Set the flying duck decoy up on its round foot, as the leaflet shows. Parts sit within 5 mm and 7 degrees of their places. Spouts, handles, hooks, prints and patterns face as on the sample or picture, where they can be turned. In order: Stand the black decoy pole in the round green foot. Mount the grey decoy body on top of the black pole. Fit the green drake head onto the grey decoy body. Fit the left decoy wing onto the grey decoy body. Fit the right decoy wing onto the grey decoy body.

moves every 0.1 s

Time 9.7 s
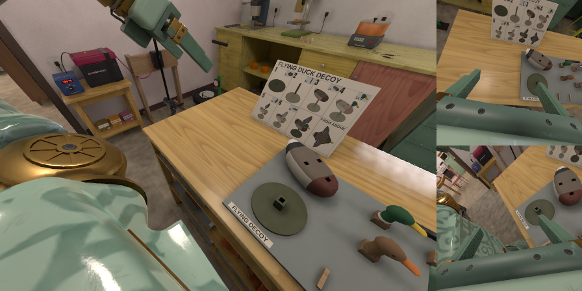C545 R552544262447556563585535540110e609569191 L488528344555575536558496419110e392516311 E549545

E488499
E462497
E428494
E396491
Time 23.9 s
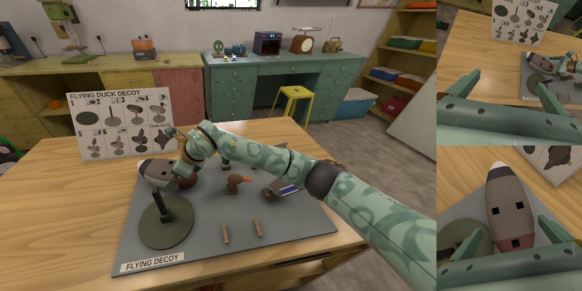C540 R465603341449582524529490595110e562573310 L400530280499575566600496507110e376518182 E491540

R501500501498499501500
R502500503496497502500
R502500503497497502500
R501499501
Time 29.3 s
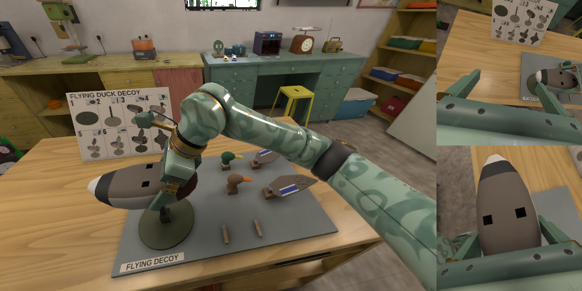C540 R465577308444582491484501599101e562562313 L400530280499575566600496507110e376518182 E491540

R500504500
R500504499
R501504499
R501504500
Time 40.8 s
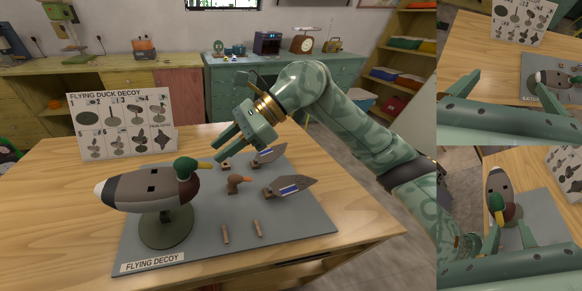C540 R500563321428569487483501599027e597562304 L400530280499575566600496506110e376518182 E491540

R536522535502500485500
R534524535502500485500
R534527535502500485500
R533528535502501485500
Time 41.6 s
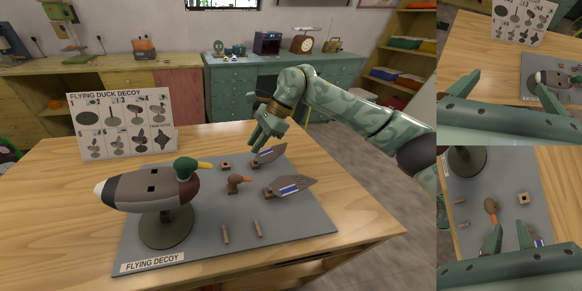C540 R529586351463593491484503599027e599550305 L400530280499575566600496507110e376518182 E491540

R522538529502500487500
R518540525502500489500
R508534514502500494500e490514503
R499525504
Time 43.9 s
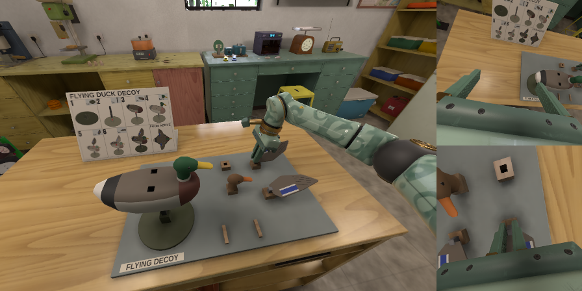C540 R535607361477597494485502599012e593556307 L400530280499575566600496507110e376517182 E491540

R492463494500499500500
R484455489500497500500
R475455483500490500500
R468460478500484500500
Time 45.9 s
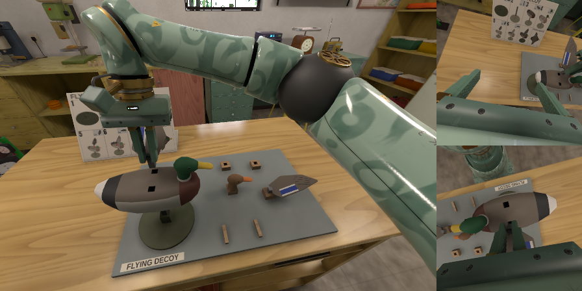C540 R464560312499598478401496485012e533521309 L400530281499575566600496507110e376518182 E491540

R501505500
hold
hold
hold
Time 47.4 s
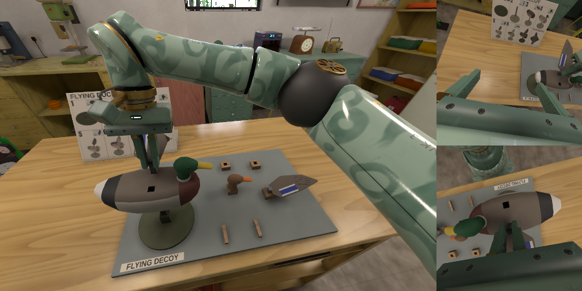C540 R464565312499598479402495483012e534523310 L400530281499575566600496507110e376518182 E491540

R499505500499500499500
R497505502498500497500
R496507503497500495500
R496508502497500496500
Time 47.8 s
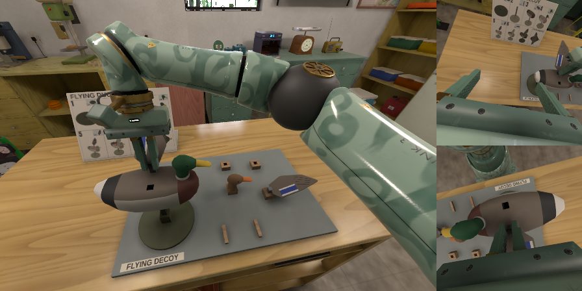C540 R462567313504597475401500483012e531524308 L400530281499575566600496507110e376518182 E491540

R497508501498500497500
R499506501
hold
R500500500500500500500
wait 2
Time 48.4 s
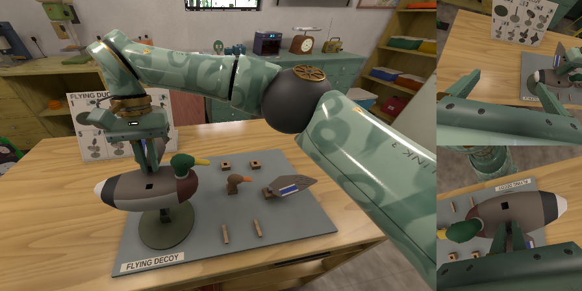C540 R462569314506596474401501483012e528525307 L400530281499575566600496507110e376518182 E491540

R499505499500500501500
R498509499
R499507499500500501500
hold
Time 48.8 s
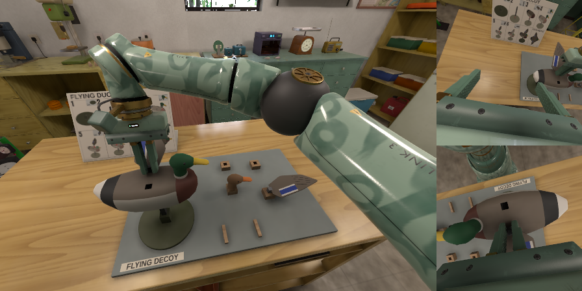C540 R461570314505596474401500483012e528526308 L400530281499575566600496507110e376518182 E491540

hold
R500503500500500500516
R501499500
R500492500
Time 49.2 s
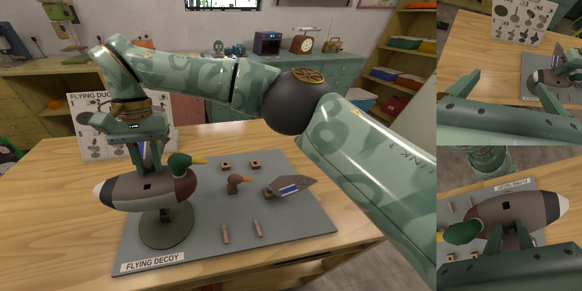C540 R462570313505596474401501483028e528526308 L400530281499575566600496506110e376518182 E491540

R500484500
R500474501
R502467502500501500500
R512462504499507500500
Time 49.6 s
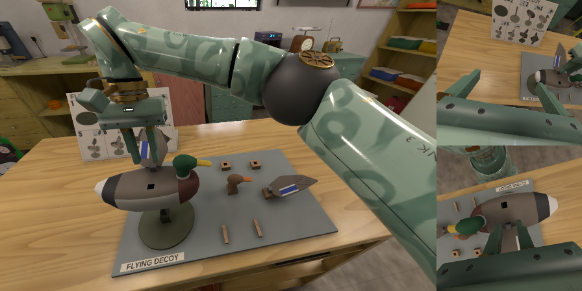C540 R462561314505596474401500484028e527519305 L400530281499575566600496507110e376518182 E491540

R524462507498514501500
R537473509498521502500e545497516
R546487510497526502500
R550499510496528502500
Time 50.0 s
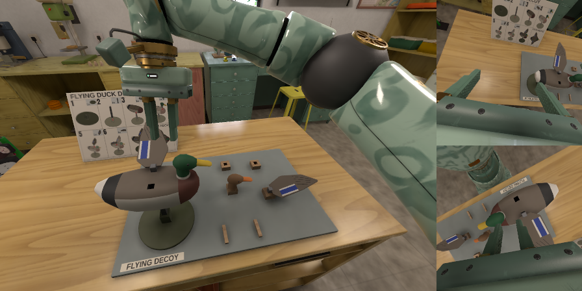C540 R476549318494596472401498513028e545517311 L400530280499575566600496506110e376518182 E491540

R550506508496527502500
R549511507496527501500
R549515508496526501500
R548518508497525501500
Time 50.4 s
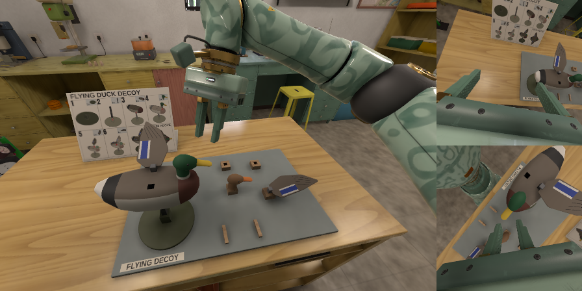C540 R497553321480594472414497550028e572527314 L400530280499575566600496506110e376518182 E491540

R547521507497525501500
R545523507497524501500
R545525507497524502500e549531482
R543527507497523502500
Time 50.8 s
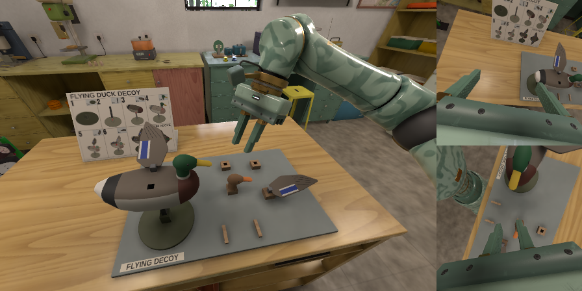C540 R516563324468592478437497578028e594540308 L400530280499575566600496506110e376518182 E491540

R542530507497522501500
R540533507497521501500
R537536506498520501500
R533539505498518501500
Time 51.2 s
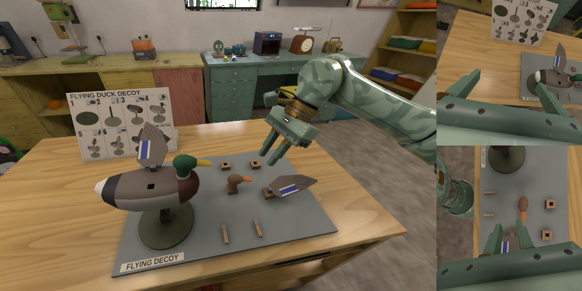C540 R533577327460591486465500594028e612550296 L400530281499575566600496506110e376518182 E491540

R529542504498516500500
R521546503499512500500
R514548502499507500500
R504539500500503500500
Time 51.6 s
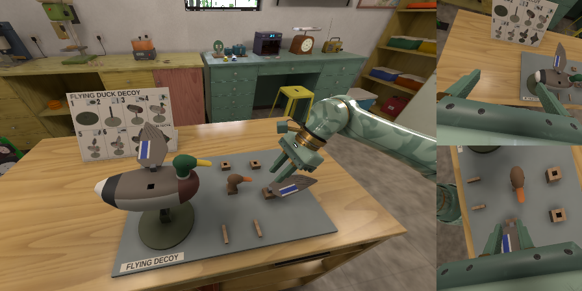C540 R543597329457590491483502599028e620557286 L400530281499575566600496506110e376518182 E491540

R497528499
R494517499
R496509499500500500500
hold
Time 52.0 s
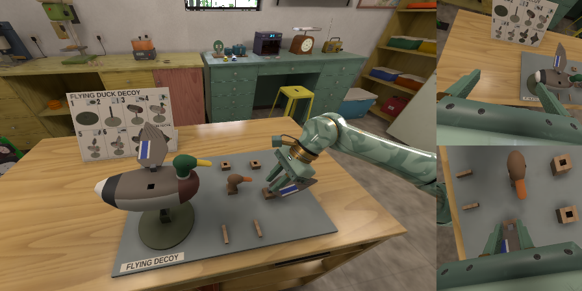C540 R541605329457590491484502599028e619561285 L400530281499575566600496507110e376518182 E491540

hold
hold
hold
R497508500
R495516499
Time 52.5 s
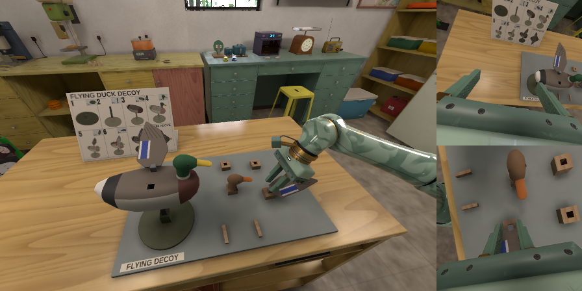C540 R541607329457590492484502599028e619561286 L400530281499575566600496507110e376518182 E491540

R496515499
R499508500500500500472
hold
hold
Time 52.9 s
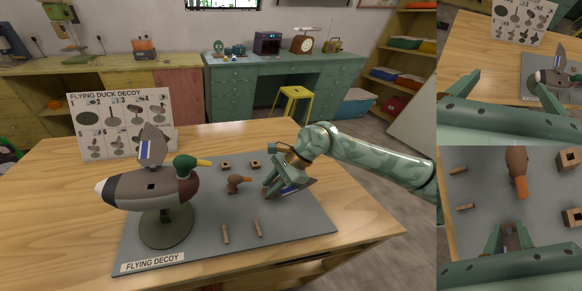C540 R540611329457590491484502599028e618563286 L400530281499575566600496507110e376518182 E491540

hold
hold
hold
hold
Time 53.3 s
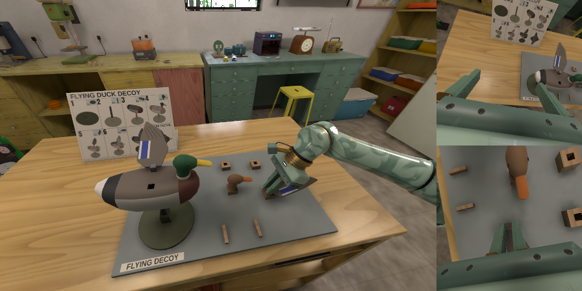C540 R540611329457590491484502599012e618563286 L400530281499575566600496507110e376518182 E491540

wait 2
R501496499
R501491499
R500483499
R500476499
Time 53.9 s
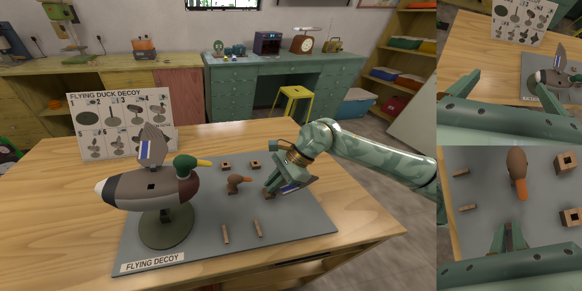C540 R540607328457590491484502599012e619562286 L400530280499575566600496507110e376518182 E491540

R498464499
R496452498
R492446497
R488447496500501500500
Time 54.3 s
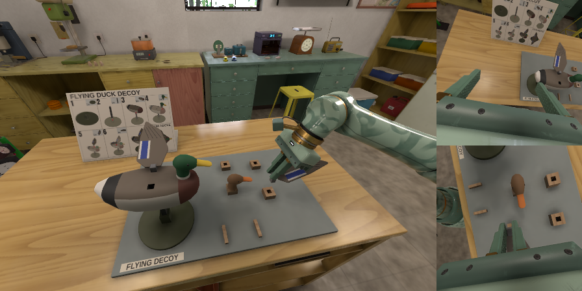C540 R538589328457590492484501599012e618555289 L400530281499575566600496507110e376518182 E491540

R484449495500505500500
R480451494499509500500
R475454493499512500500
R471457492499515500500
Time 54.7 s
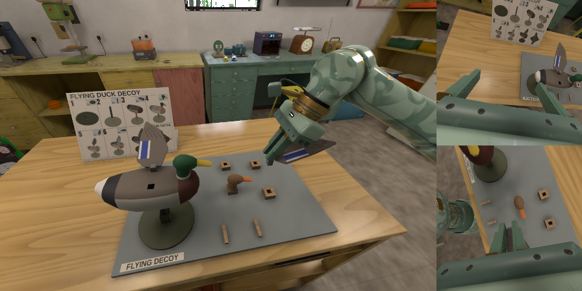C540 R530568326457590496496502600012e612548296 L400530281499575566600496507110e376518182 E491540

R466461491499518500500
R462465490499520500500
R459469489499523499500
R457474488498525499500
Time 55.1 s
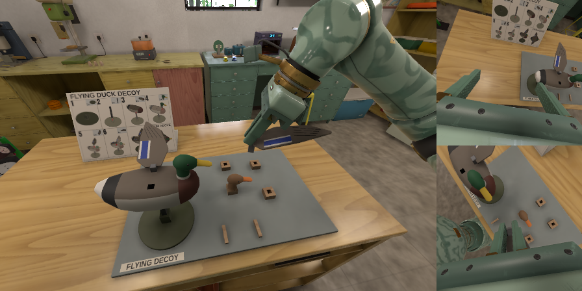C540 R514553321459591508526503597012e598540306 L400530281499575566600496507110e376518182 E491540

R455479487498527500500e450481521
R454484487499528500500
R452489486499530499500
R452493485498530499500
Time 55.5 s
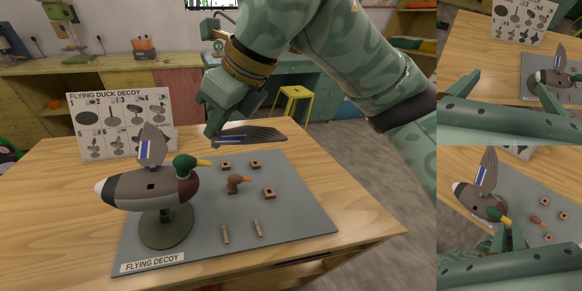C540 R494546316467592521563504578012e575530314 L400530280499575566600496507110e376517182 E491540

R453499485498531500500
R454505485499531500500
R455512486499531499500e443480491
R458519486498530499500e448484488
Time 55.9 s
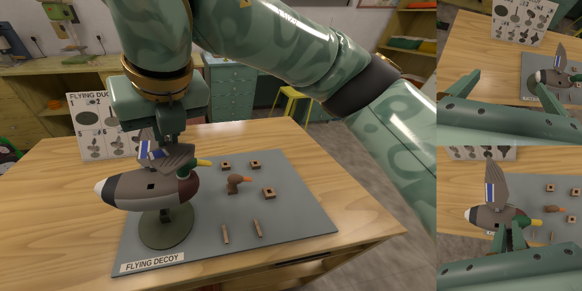C540 R474548310482593532591504541012e550521313 L400530280499575566600496507110e376517182 E491540

R468528489499523500500e462497491
R478534493499516500500e474507495
R490526497499508501500
R498515499
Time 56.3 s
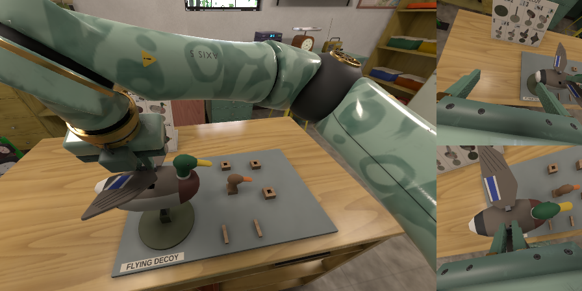C540 R464560307491593534599504517012e537521310 L400530280499575566600496507110e376518182 E491540

hold
R501501499
hold
hold
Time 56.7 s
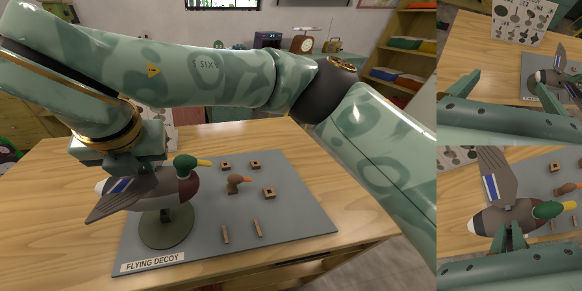C540 R464561307490593534598504517012e537523310 L400530280499575566600496507110e376518182 E491540

R501503500500501499500
R502506501
R501507500
R500505500
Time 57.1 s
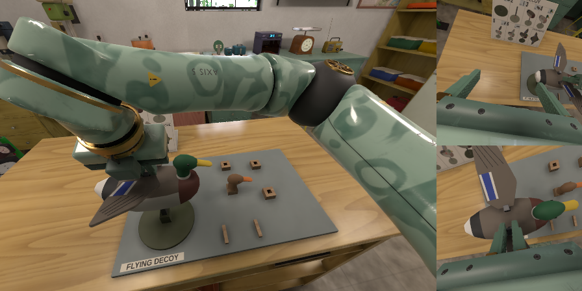C540 R464564307491593534599503516012e537524311 L400530280499575566600496507110e376518182 E491540

R500505499501500499500
R500505497502500499500
R499506493505500499500
R498507490507500498500e489488493
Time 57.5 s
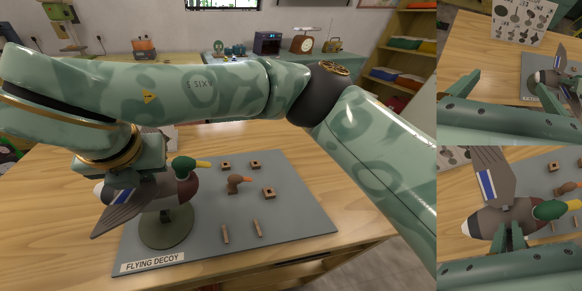C540 R464566305493592539599501516012e536524310 L400530280499575566600496507110e376518182 E491540

R498508491507500497500
R498508494505500498500
R500506497
hold
